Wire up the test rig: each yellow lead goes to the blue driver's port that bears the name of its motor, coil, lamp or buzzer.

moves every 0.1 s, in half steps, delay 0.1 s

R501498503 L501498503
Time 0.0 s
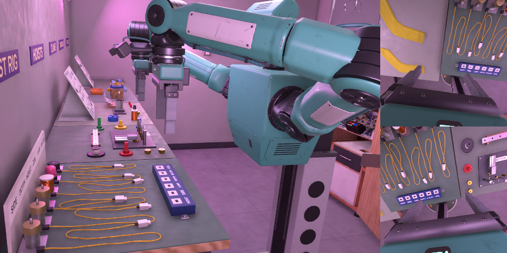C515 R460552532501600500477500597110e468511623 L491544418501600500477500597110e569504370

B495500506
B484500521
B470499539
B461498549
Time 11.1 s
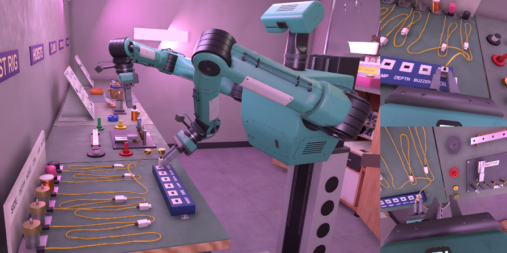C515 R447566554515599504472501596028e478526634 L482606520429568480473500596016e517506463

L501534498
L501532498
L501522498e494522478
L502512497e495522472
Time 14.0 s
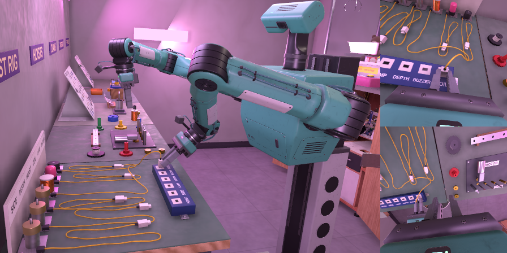C515 R447566554515599504472501596028e478526634 L482608520429568480472499596016e515515457

L505518499e497520494
L505508499
L505498499
L505496499
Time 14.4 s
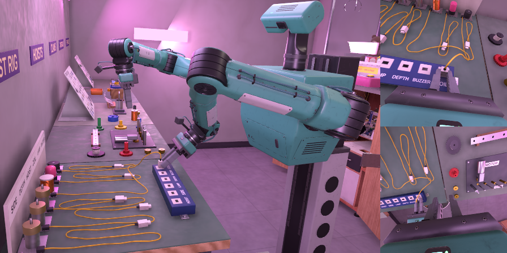C515 R447566554515599504472501596028e478526634 L482609520430568480472499596016e514517456

hold
hold
hold
L503498499
hold
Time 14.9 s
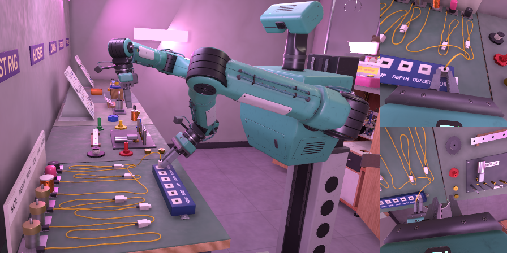C515 R447566554515599504472501596028e478526634 L482609520431570480472499596016e515517455

hold
hold
L503498499500500500512
hold
hold
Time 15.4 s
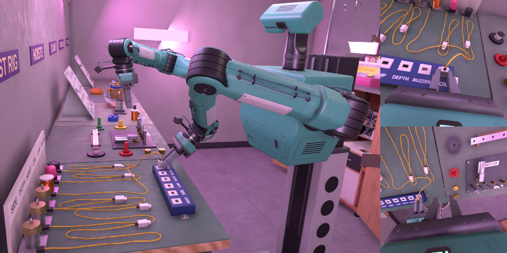C515 R447566554515599504472501596028e478526634 L482609520431570480472499596017e515517455

hold
L504496498
L506482497
L509462496
L510446487503500490500
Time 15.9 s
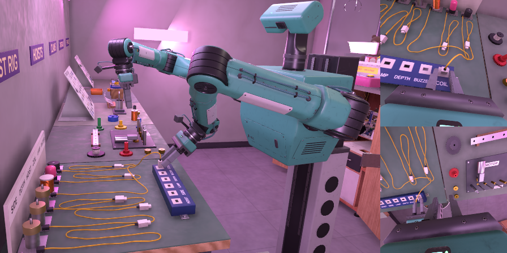C515 R447566554515599504472501596028e478526634 L482606519431570480472500596028e515516454

L509438477507500476500
L504440465509500468500
L498446455509502464500
L493456448510502462500
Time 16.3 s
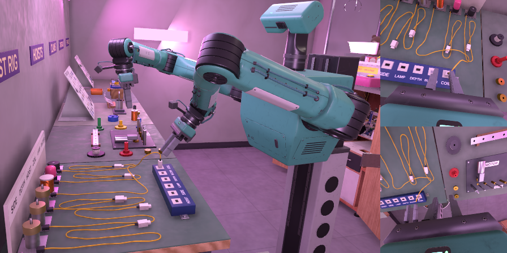C515 R447566554515599504472501596028e478526634 L484594514444582484472500596028e520509443

L491464444510500462500
L488474440510500462500
L488480437511500460500
L487486435511500460500
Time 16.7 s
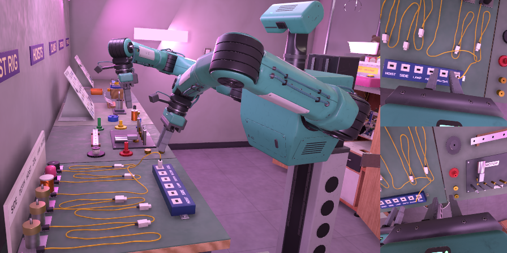C515 R447566554515599504472501596028e478526635 L481588503469595491473500596028e527508426

L486490432510500462500
L485496434510502462500
L485500434510502462500
L485506434510500462500
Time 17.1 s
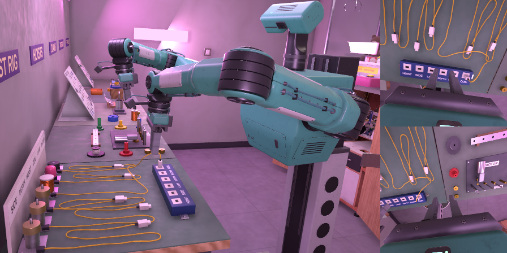C515 R447566554515599504472501596028e478526635 L478586489498600499473500596028e531515414

L485510434509500464500
L486514436510502462500
L487518439509502461500
L486526441509500461500
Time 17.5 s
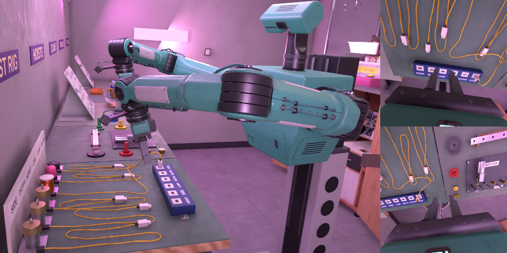C515 R447566554515599504472501596028e478526635 L474588476525596507474500597028e530524411

L486532444509500464500
L489540447509500464500
L490546453510502462500
L493552464509502464500
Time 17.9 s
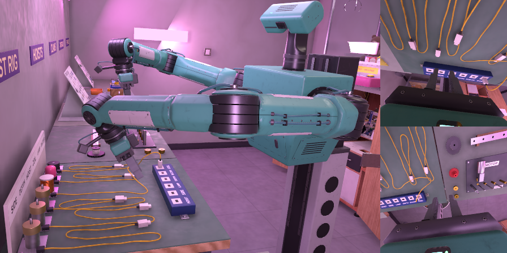C515 R447566554515599504472501596028e478526635 L470595465550585514474500597028e526534414

L495556472507500467500
L499552481504500477500
L502544489
L503524495
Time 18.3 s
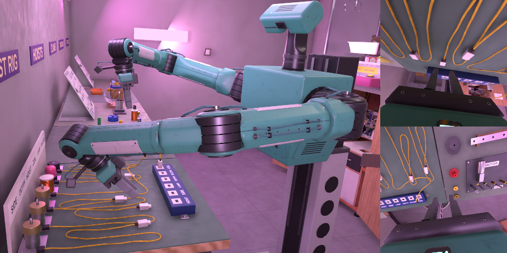C515 R447566554515599504472501596028e478526635 L469606460567572518474500597028e520547424

L504508498
hold
L503498499500500500500
hold
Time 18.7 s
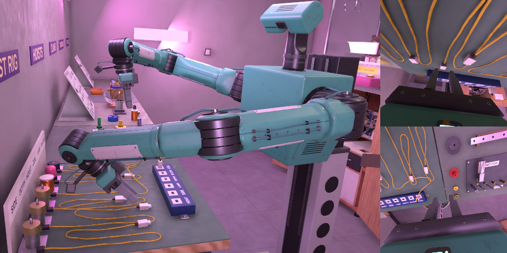C515 R447566554515599504472501596028e478526635 L469609459567572518475500597028e520549425

L504500500
L517504503500502500500
L532510505e508498482
L536516505501502498500
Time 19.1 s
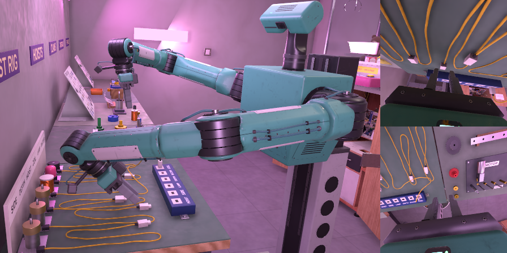C515 R447566554515599504472501596028e478526635 L470610460567572517475500597028e521550424

L530520504
L519520504
L509516501
L504508500
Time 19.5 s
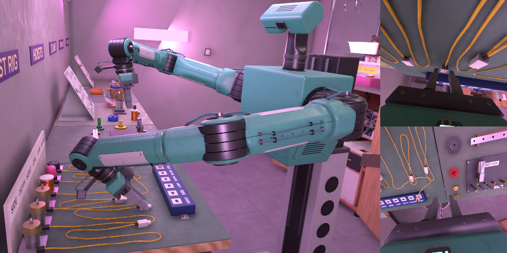C515 R447566554515599504472501596028e478526635 L475614461568571517476500597028e523550420

L504504500
L503500499502500501472
hold
hold
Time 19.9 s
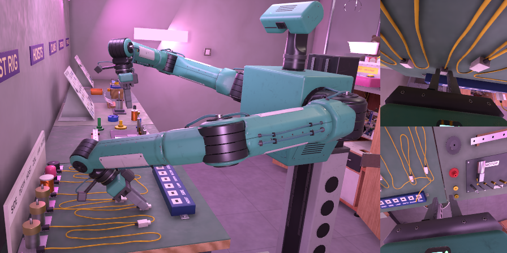C515 R447566554515599504472501596028e478526635 L475615461568571517476499597016e523551420

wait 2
L504484500499500502500
L504466500498500503500
L502454504495500516500
L503450506493500528500
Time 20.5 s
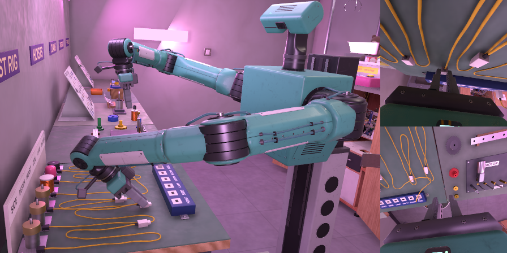C515 R447566554515599504472501596028e478526635 L476612461567572517476500597016e523549418

L506448510491498536500
L508450514490498538500
L508456518491498539500e529444466
L509458521491500539500e528446472
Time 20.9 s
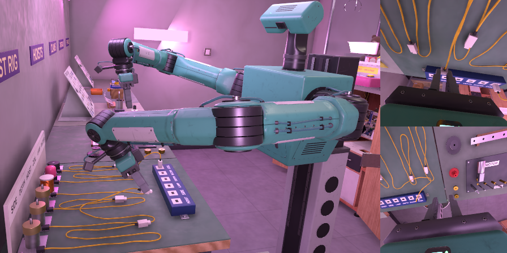C515 R447566554515599504472501596028e478526635 L476602463548587512475501597016e529538410

L511460525490500538500e524452479
L514462529490498538500e525454480
L514468531492498537500
L517472535491500539500
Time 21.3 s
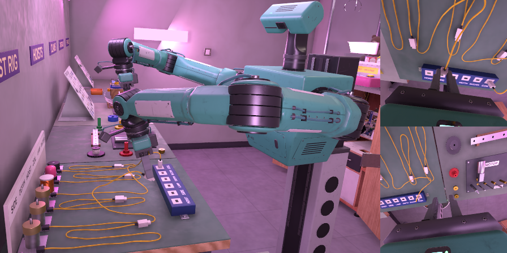C515 R447566554515599504472501596028e478526635 L478594468522597505475501597016e535526404

L517476538490500538500
L518480541490500538500
L517486542490498538500
L517492542490498538500
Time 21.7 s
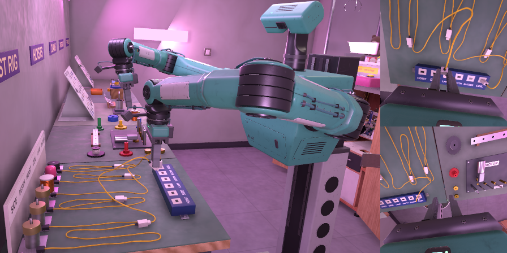C515 R447566554515599504472501596028e478526635 L481590476495600498474501597016e538518403

L520498541491500536500
L520502541492500537500
L520508541491500539500e480478539
L518514541489500540500
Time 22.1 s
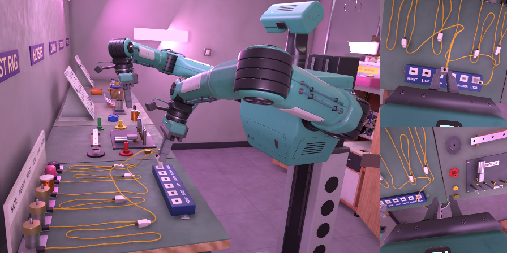C515 R447566554515599504472501596028e478526635 L485590485468594491473500596016e537513407

L517522535490498538500
L514528531490498538500
L514534524491500536500
L513540521491500532500
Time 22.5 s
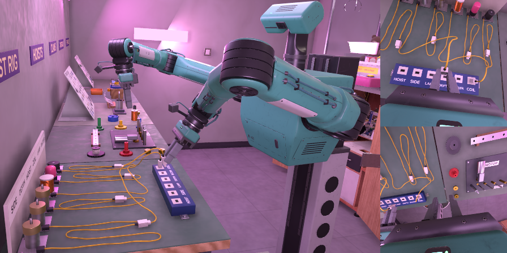C515 R447566554515599504472501596028e478526635 L488594492443581483472500596016e530511418

L510538515494500522500
L505528507
L504516500
L504508498
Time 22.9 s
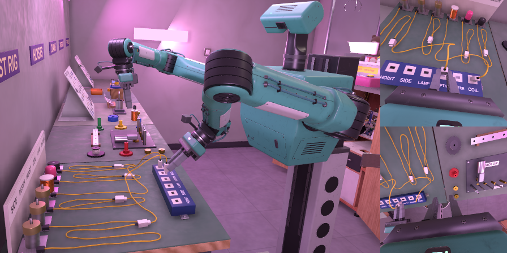C515 R447566554515599504472501596028e478526635 L489602496431569480473500596016e523517427

hold
hold
hold
hold
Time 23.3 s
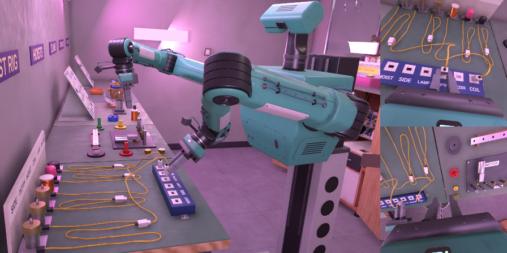C515 R447566554515599504472501596028e478526635 L489603496431570480473500596016e523518427

hold
L503504499501498503500
L502510501
L502512501
L501510498
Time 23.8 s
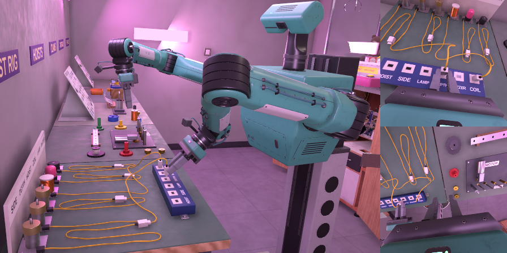C515 R447566554515599504472501596028e478526635 L489604496431569480472500596016e522519427

L501510498
L503510499
L503514499
L503518499
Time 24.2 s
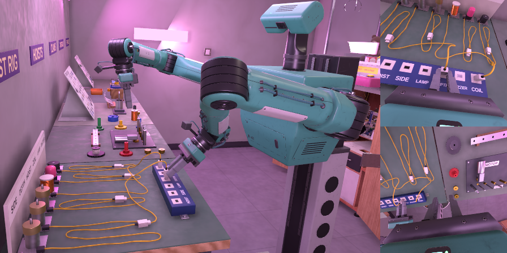C515 R447566554515599504472501596028e478526635 L489606496430569480472499596016e522521428

L503522499
L503526499
L504520498
hold
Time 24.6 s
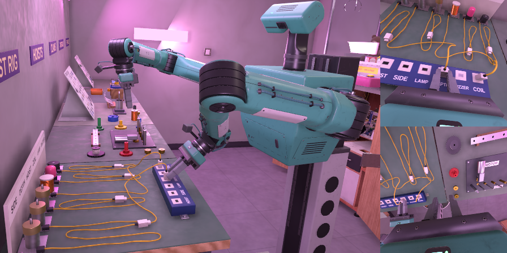C515 R447566554515599504472501596028e478526634 L489608496429567479472500596016e521523429

L504510498
L504500498
L504498498
hold
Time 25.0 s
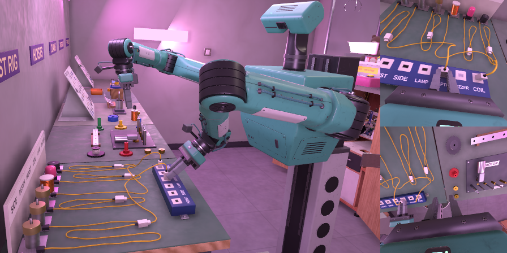C515 R447566554515599504472501596028e478526634 L489608496430568480472500596016e521522428

hold
hold
L503498499500500500512
hold
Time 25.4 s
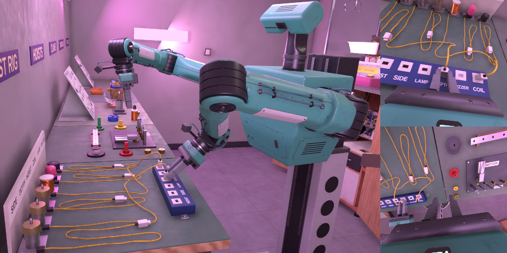C515 R447566554515599504472501596028e478526635 L489608496430569480472499596016e521522428

hold
hold
L503494499
L505480499
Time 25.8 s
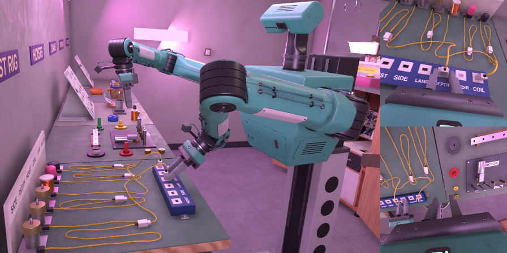C515 R447566554515599504472501596028e478526635 L489608496430569480472499596028e521522428

L507462495501500498500
L509448489504498489500
L508442479508498479500
L501444466510498471500
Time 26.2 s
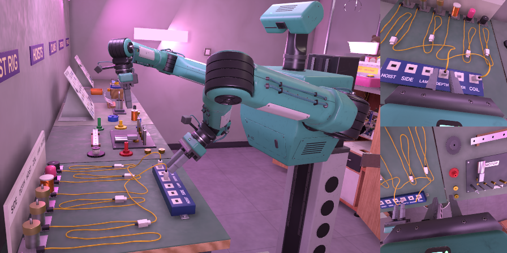C515 R447566554515599504472501596028e478526635 L490600494434573481471499596028e524517425

L496450459510498467500
L492458454511500465500
L489464452513500466500
L485472445513498466500
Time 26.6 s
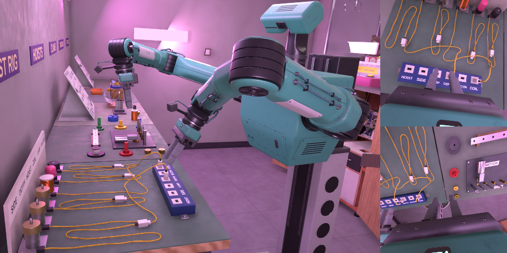C515 R447566554515599504472501596028e478526635 L489591486454588487470499596028e535509411

L485478443513498466500
L484484440512498463500
L484490440511498465500
L484494440511498465500
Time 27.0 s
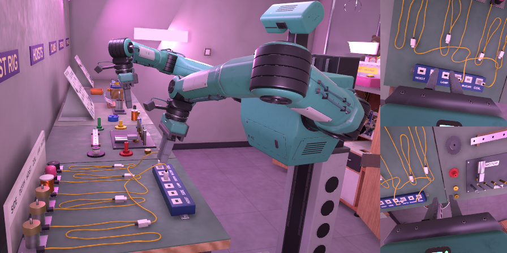C515 R447566554515599504472501596028e478526635 L485586474478598495469498595028e544511401

L484498440511498465500
L483502442511498465500
L481506441513498466500
L481510441513500466500
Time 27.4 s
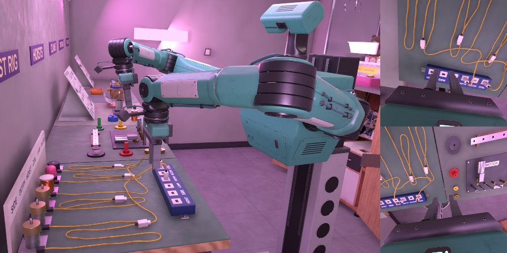C515 R447566554515599504472501596028e478526635 L481586462504600503467498594028e545517397

L483514442511500465500e478532510
L483518446511498465500e471532518
L484522447511498465500
L485528450510498467500
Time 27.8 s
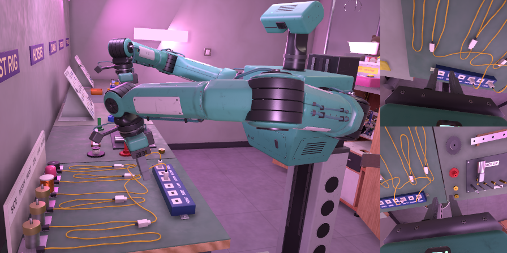C515 R447566554515599504472501596028e478526635 L476589451529595513465498594028e542524398

L486534453510498467500
L488542456511498465500
L490546462511500465500
L492550470509500468500
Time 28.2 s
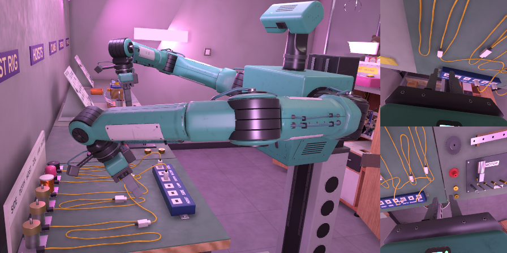C515 R447566554515599504472501596028e478526635 L473597441552583521464499593028e534534403

L496552479508500474500
L501548487505500484500
L502536492501500494500
L504520498
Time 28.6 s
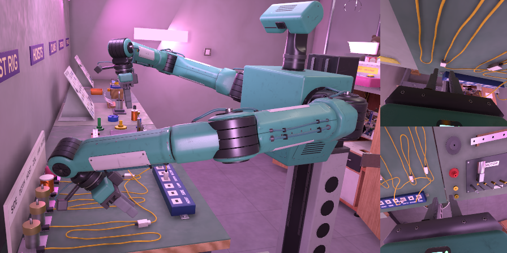C515 R447566554515599504472501596028e478526635 L471607437565572525464500593028e527546412

L503506499
hold
L503498499500500500500
L506500501
L518504506501500498500
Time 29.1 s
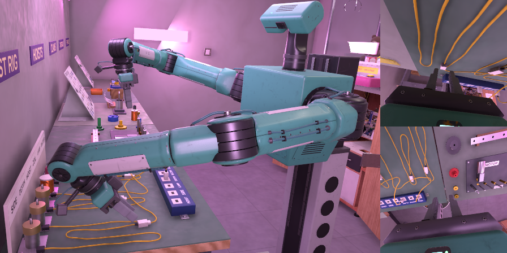C515 R447566554515599504472501596028e478526635 L471609437565572525464500593028e526548413

L532510509503500499500
L534518508503500499500
L527522506e509508489
L516520505e500508500
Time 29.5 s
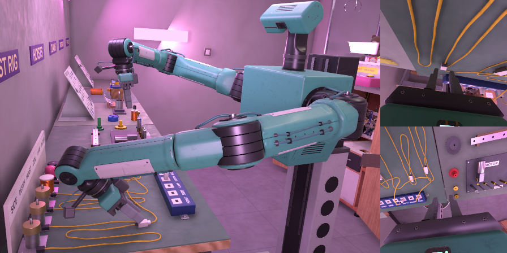C515 R447566554515599504472501596028e478526635 L476611438565571526464499593028e529548409

L508512502e494506506
L504506500
L503502499
hold
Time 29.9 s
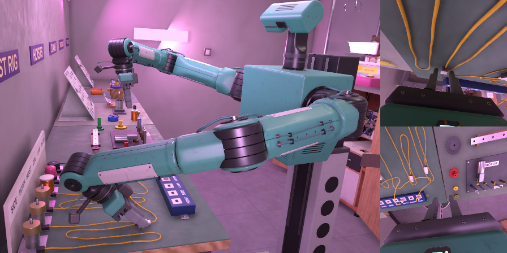C515 R447566554515599504472501596028e478526635 L477614439566571526464499593028e530549409

hold
L502498501500500500472
hold
hold
